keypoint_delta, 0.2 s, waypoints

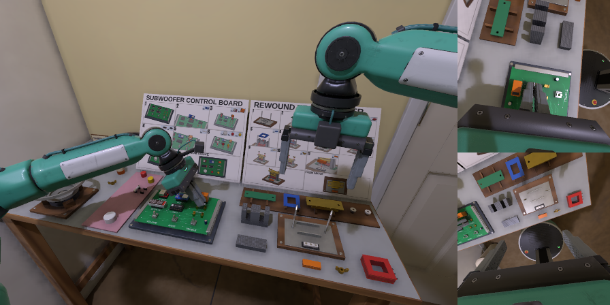R 165 233 325, 0 100 0, 92 0 -38, 110. L -82 422 456, 49 86 -11, -22 0 -98, 5. Base. Camera 479, 0 50 87, 100 0 0

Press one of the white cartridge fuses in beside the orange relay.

R500500500501500500501500500 L500502500502500505500500496 B500500500
